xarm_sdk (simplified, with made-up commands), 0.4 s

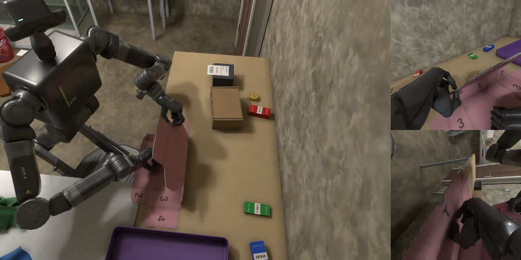R 435 -43 1, 63 21 -74, -31 95 1, 4, tips 16 33 104, 18 62 104, 7 43 73, -10 41 65, -21 39 58. L 460 73 154, 23 -37 -90, -96 -20 -17, 0, tips 18 -40 107, 19 -58 107, 6 -45 63, -10 -43 56, -22 -42 51. Base. Camera 790 -513 1053, -22 54 -81, 92 39 1
right.set_servo_cartesian([435.5, -42.8, 1.4, 179.0, 41.9, -162.7])
right.set_gripper_position(38)
right.move_thumb(15.8, 33.3, 104.1)
right.move_index(18.3, 62.1, 104.3)
right.move_middle(6.6, 43.1, 72.9)
right.move_ring(-9.9, 40.6, 64.8)
right.move_little(-21.0, 39.2, 58.4)
left.set_servo_cartesian([459.6, 72.9, 154.2, -169.4, -23.9, -82.5])
left.set_gripper_position(0)
left.move_thumb(17.8, -39.5, 106.9)
left.move_index(19.3, -57.8, 106.9)
left.move_middle(6.4, -44.8, 62.9)
left.move_ring(-10.4, -42.7, 55.8)
left.move_little(-21.8, -41.8, 51.2)
base.move(0.0, 0.0, 0.0)

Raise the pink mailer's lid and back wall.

right.set_servo_cartesian([433.4, -46.1, -12.5, 180.0, 41.0, -162.1])
right.set_gripper_position(82)
right.move_thumb(17.5, 30.1, 106.1)
right.move_index(17.4, 64.8, 107.9)
right.move_middle(6.5, 43.3, 72.4)
right.move_ring(-10.0, 40.7, 64.2)
right.move_little(-20.7, 39.2, 58.5)
left.set_servo_cartesian([498.5, 95.3, 158.4, -176.1, -19.7, -96.6])
left.set_gripper_position(29)
left.move_thumb(18.1, -34.6, 106.9)
left.move_index(19.6, -63.2, 107.0)
left.move_middle(6.4, -44.9, 62.8)
left.move_ring(-10.6, -43.1, 55.6)
left.move_little(-21.3, -41.8, 51.2)
base.move(0.0, -0.1, 0.0)
